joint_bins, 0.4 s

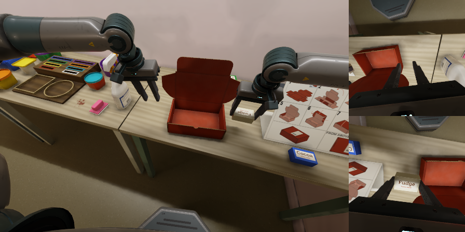R joints 98 49 -99 123 -99 84 -94, 555 -236 898, 20 -4 -98, 18 98 0, 81. L joints 103 43 -94 123 -90 78 -103, 548 147 962, 20 -15 -97, 8 99 -14, 41. Torso joints 628. Base. Camera 133 8 1349, 64 7 -76, 11 -99 0

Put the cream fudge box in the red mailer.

128 84 130 96 132 127 126 158 128 128 128 128 128 128 128 81 128 128 128 128
